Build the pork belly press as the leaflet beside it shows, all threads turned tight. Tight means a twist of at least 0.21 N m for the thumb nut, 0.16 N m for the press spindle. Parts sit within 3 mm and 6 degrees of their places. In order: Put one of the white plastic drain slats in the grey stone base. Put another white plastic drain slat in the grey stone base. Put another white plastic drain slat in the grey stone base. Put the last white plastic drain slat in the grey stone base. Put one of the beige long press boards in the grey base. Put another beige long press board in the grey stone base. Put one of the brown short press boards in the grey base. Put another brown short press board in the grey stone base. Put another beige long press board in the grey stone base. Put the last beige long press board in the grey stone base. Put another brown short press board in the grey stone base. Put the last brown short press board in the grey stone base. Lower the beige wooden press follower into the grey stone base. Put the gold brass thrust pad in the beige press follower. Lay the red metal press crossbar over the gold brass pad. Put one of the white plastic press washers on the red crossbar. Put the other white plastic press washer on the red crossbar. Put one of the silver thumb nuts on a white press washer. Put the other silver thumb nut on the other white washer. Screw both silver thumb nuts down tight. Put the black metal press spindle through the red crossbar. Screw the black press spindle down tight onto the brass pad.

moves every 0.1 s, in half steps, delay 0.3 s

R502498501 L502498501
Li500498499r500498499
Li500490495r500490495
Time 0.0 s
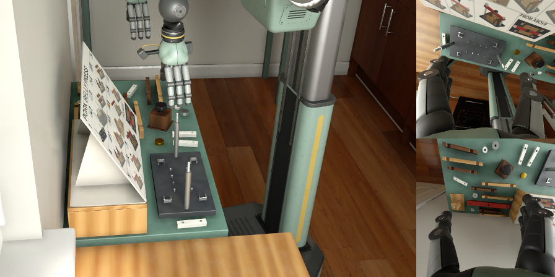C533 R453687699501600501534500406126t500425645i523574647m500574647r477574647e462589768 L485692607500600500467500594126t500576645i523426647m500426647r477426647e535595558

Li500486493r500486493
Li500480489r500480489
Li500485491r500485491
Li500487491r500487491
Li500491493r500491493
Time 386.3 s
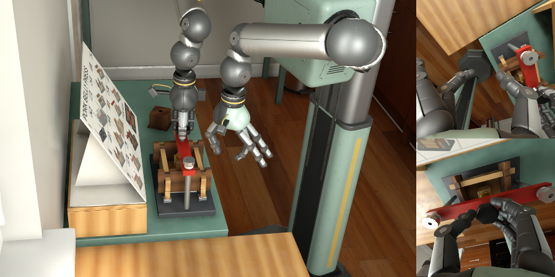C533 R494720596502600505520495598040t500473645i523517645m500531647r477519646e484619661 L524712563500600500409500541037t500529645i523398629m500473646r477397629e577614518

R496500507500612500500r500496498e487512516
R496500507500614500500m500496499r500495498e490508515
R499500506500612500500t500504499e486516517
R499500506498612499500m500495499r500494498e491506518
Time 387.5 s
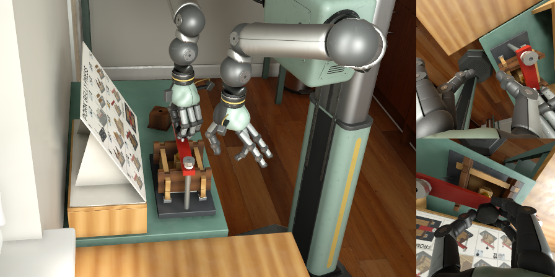C533 R495720598502600495538495408039t500474645i523518645m500531647r477518645e478625670 L524713563500600500409500541037t500529645i523398629m500473646r477397629e577614518

R503500504500612500500i500499499m500493499r500492497e504504488
R503500504500604500500t500504498i500501499m500495499r500494497e508496486
R501500503500564500500t500500499i500505500m500499499r500498498
Rt500495499i500515501m500504499r500508499
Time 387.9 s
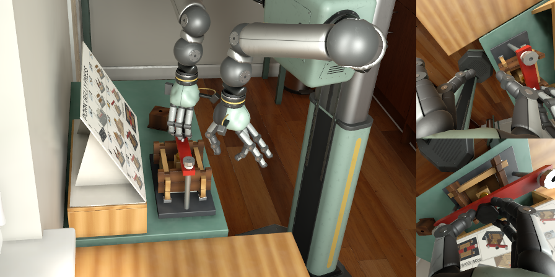C533 R495720597498600496456495410039t500473645i523518645m500530647r477518645e479624668 L524713563500600500409500541037t500529645i523398629m500473646r477397629e577614518

Rt500494499i500518501m500506499r500513500
R502498505500492500500t500493499i500512501m500507499r500515501
R500498504500454500500t500495500i500505501m500505500r500510502e503486504
R500498504500412500500t500497501i500500501m500502501
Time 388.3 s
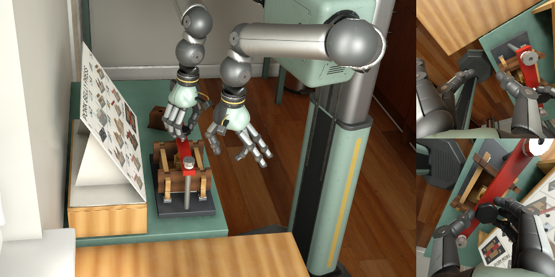C533 R495720598496600497433495426045t500470644i523529645m500533646r477523644e480623667 L524712563500600500409500541037t500529645i523398629m500473646r477397629e577614518

R499498502500392500500m500500501r500502501
R498498504500388500500m500498501e509478500
R497498501500390500500m500497500
R499498502500388500500m500497500e515474492
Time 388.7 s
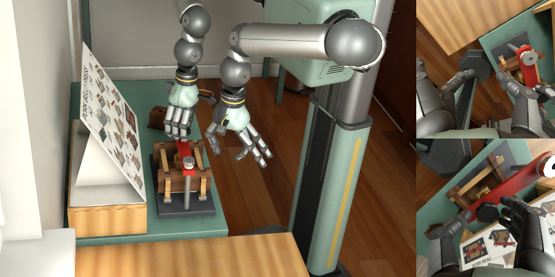C533 R495720598499600496482496402055t500465644i523534646m500537646r477533646e481620668 L524712563500600500409500541037t500529645i523398629m500473646r477397629e577614518

R500498500499388502500
R498496499501388503500
R498498499501388503500e524472481
R500498500499386502500
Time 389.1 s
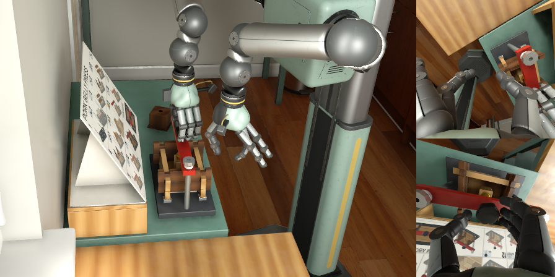C533 R494720598502600496562496421052t500465645i523534646m500534647r477533646e484614667 L524712563500600500409500541037t500529645i523398629m500473646r477397629e577614518

R502498501499386502500
R502498501501388503500e531472476
R502498501501388503500
R503498499499388502500
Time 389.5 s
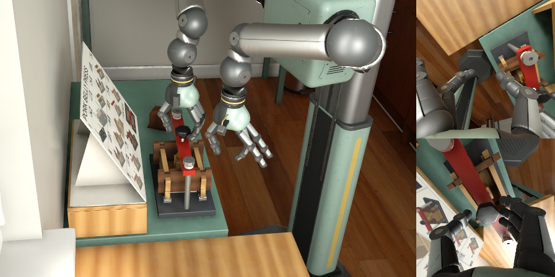C533 R494720597503600499600497495052t500465645i523534646m500534647r477533646e489608664 L524712563500600500409500541037t500529645i523398629m500473646r477397629e577614518

R502498501499388502500
R503498504499390502500e517490486
R504498502499390502500e504500493
R504500502499388502500e499504497
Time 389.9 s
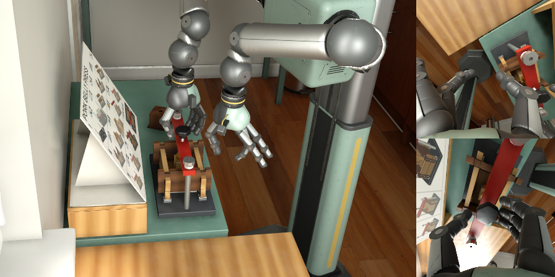C533 R494720597502600502569498572052t500465645i523534646m500534647r477533646e496602659 L524712563500600500409500541037t500529645i523398629m500473646r477397629e577614518

R503500504500388500500e502502496
R504498505498388499500e500502500
R504498505497388501500e499500502
R503498504497388501500e500498500
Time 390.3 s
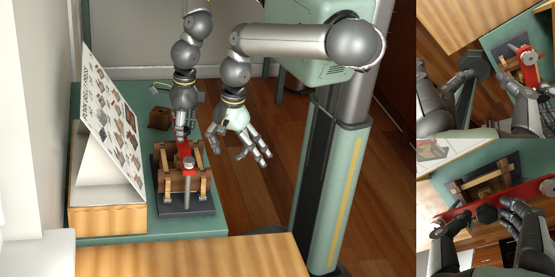C533 R494720597500600502492498600052t500465645i523534646m500534647r477533646e497601658 L524713563500600500409500541037t500529645i523398629m500473646r477397629e577614518

R501498503500390500500e497502501
R501498503500388500500t500501500i500499500m500498500r500499500
R503498504498386499500t500505500i500495500m500495500r500496500e502498501
R502498505498394499500m500495500
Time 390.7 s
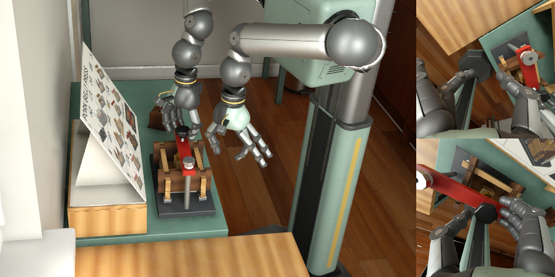C533 R495720597500600501420499560052t500465645i523534646m500534647r477533646e497601659 L524712563500600500409500541037t500529645i523398629m500473646r477397629e577614518

R502500505500434500500t500505500i500495500m500495500r500496500
Rt500505500i500495500m500495500r500496500
Rt500505500i500495500m500498500r500496500
Rt500505500m500499500r500496500
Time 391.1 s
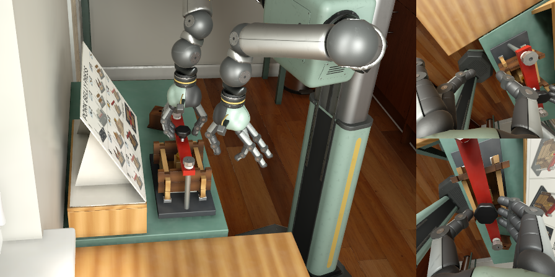C533 R495720597500600500400500493043t500469645i523529646m500530647r477530646e499599658 L524712563500600500409500541037t500529645i523398629m500473646r477397629e577614518

R501498503498508499500t500503499i500499500m500497499r500499500
R501498503498550499500t500507498i500498499m500494498r500498499
R501498503498594499500t500512497i500496499m500491498r500496499
R501498503500612500500t500512497
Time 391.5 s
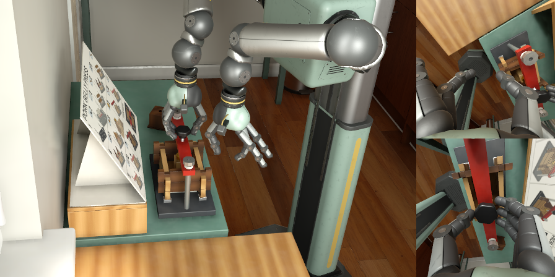C533 R495720597500600500400500495041t500471645i523525646m500530647r477525646e498599659 L524712563500600500409500541037t500529645i523398629m500473646r477397629e577614518

R499498502500616500500t500512496i500496499m500490498r500496499
R499498502501618498500t500512496i500496499m500489498
R498498504501620498500r500497500
R500498504500618500500t500512497m500488498
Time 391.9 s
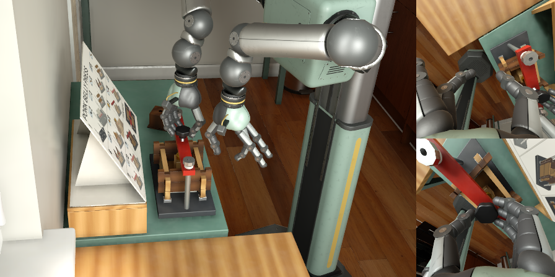C533 R495720597500600500425500567038t500473645i523521645m500529647r477522645e492605661 L524712563500600500409500541037t500529645i523398629m500473646r477397629e577614518

R499498506500618500500e480528507
R499498506498618499500
R500498504500618500500
R502498505501618498500
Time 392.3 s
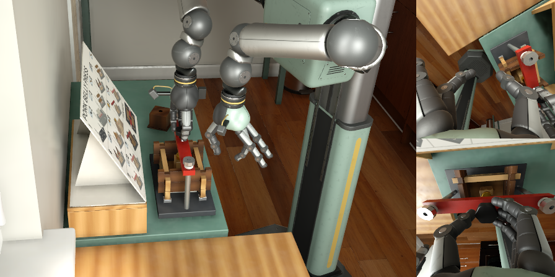C533 R495720597500600500506500600038t500473645i523519645m500529647r477519645e487612663 L524713562500600500409500541037t500529645i523398629m500473646r477397629e577614518

R502498505501618498500t500511497m500489498r500501500
R502498505500618500500t500510497i500500501e486528504
R502498505500616500500m500490497
R503498506498618499500t500509497r500501500e489524503
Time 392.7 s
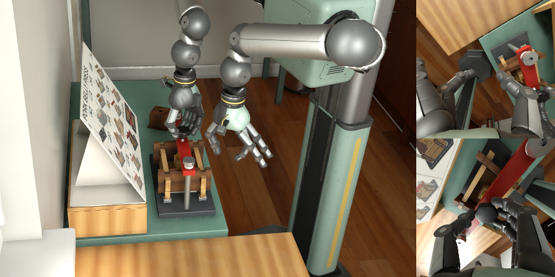C533 R494720597501600500582499558038t500473645i523519645m500529647r477519645e482619665 L524713563500600500409500541037t500529645i523398629m500473646r477397629e577614518

R503500506498618499500t500508498i500501500m500490498e497506501
R503498504501618498500r500501500e501500498
R504498505501618498500e503498495
R505498503501616498500t500508498m500489498
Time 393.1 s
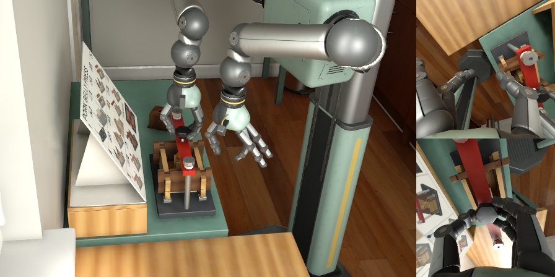C533 R494721597500600499596500473038t500474645i523520646m500529647r477520645e480623666 L524712563500600500409500541037t500529645i523398629m500473646r477397629e577614518

R504498502498618499500t500510498i500498500m500488498r500499500e501502498
R504500502498616499500t500510497e500502500
R504498502500618500500m500488497e502498496
R502498501501620498500i500499499m500490497e499504497
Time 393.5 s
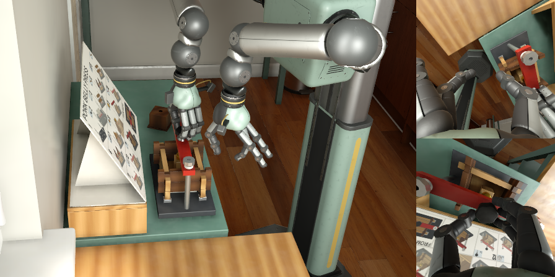C533 R495721597500600500540500408038t500474645i523520646m500529647r477521645e480623666 L524713563500600500409500541037t500529645i523398629m500473646r477397629e577614518

R502500501499610497500t500506498m500493498
R500498500498568499500t500502500i500501500m500498500e497508501
R499498502500514500500t500499500m500500501r500501500e507484495
R501498503499456502500m500501501e515468492
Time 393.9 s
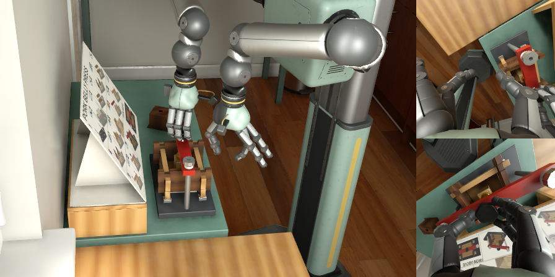C533 R495721597501600500455500411038t500474645i523519645m500529647r477520645e480625666 L524712563500600500409500541037t500529645i523398629m500473646r477397629e577614518

R501498503499412502500i500501500m500501500r500502500
R501498503499392502500t500500499i500502500m500501499r500502500
R501498503499388502500t500498499i500504500m500503499r500504500
R499500502499388502500t500494500i500509501m500506500r500509501
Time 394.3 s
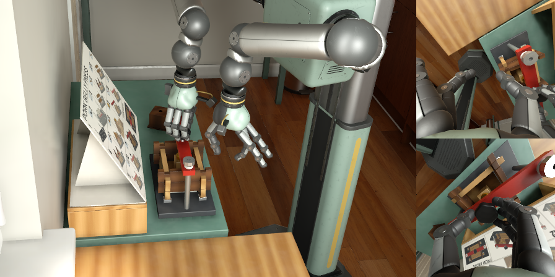C533 R495721597500600500478500403042t500471645i523520646m500531648r477521645e482619665 L524713563500600500409500541037t500529645i523398629m500473646r477397629e577614518

R499498502500388500500t500491500i500511501m500505500r500510501
R501498503500386500500t500494501m500502500r500508501
R501498503499388502500t500498500m500499499e519470490
R503500504499388502500i500503500m500498499
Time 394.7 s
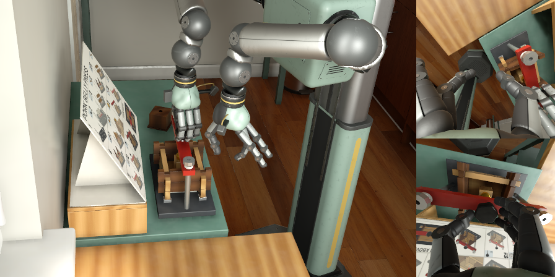C533 R495721597501600500558499419050t500467645i523528646m500535647r477528646e485615664 L524712563500600500409500541037t500529645i523398629m500473646r477397629e577614518

R502498501499388502500r500502500
R501498503499388502500r500501500e525472486
R501498503499388502500
R501498503499388502500
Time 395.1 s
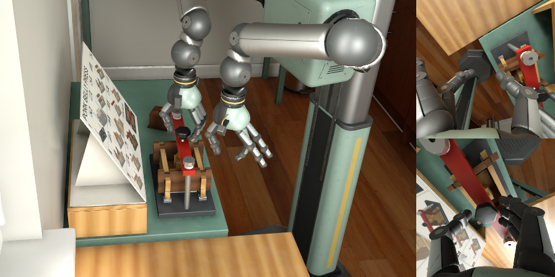C533 R495721597500600499600499490051t500465645i523533647m500534646r477532646e489609663 L524712563500600500409500541037t500529645i523398629m500473646r477397629e577614518

R504498502499388502500e529476484
R502498501499388502500
R501498503500390500500e509494491
R501498503500388500500e497504496
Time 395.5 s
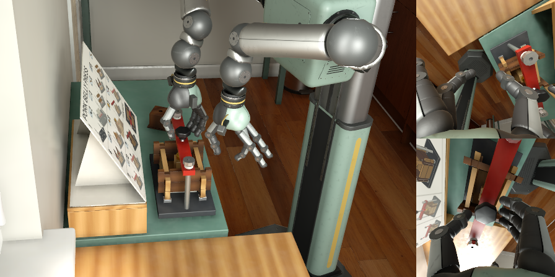C533 R495721597500600499573500569051t500465645i523533647m500534646r477533646e495602660 L524712563500600500409500541037t500529645i523398629m500473646r477397629e577614518

R501500503499388502500e496506500
R503500504499388502500e501502498
R503498504499388502500e502500496
R503496504499386502500e498504499
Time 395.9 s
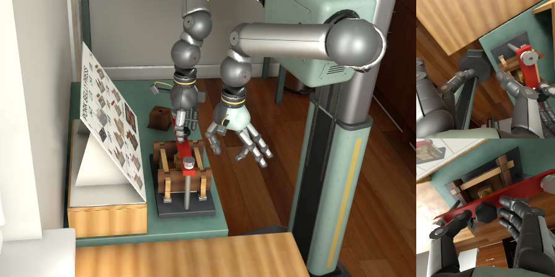C533 R495721597501600500497500600051t500465645i523533647m500534646r477533646e496601659 L524713563500600500409500541037t500529645i523398629m500473646r477397629e577614518

R503498504499388502500e501502498
R501500503499388502500e502500496
R501498503499388502500t500501500i500498500m500499500r500499500e496504498
R503498504500388500500t500505500i500495500m500495500r500495500
